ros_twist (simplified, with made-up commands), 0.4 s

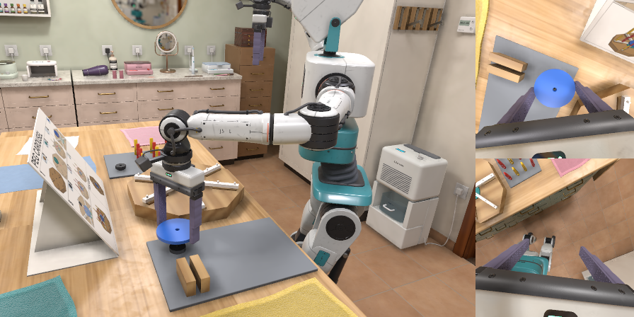R 329 -174 1250, 0 0 -100, 0 -100 0, 128. L 409 591 941, 0 0 -100, 89 -45 0, 99. Base. Camera 158 1313 1442, 14 -91 -38, -98 -17 5

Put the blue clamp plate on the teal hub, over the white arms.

right_twist: {linear: {x: 0.000, y: 0.000, z: 0.000}, angular: {x: 0.00, y: 0.00, z: 0.00}}
right_gripper: {position: 0.128}
left_twist: {linear: {x: 0.048, y: -0.200, z: 0.080}, angular: {x: 0.00, y: 0.00, z: 0.00}}
left_gripper: {position: 0.089}
cmd_vel: {linear: {x: 0.000, y: 0.000}, angular: {z: 0.000}}
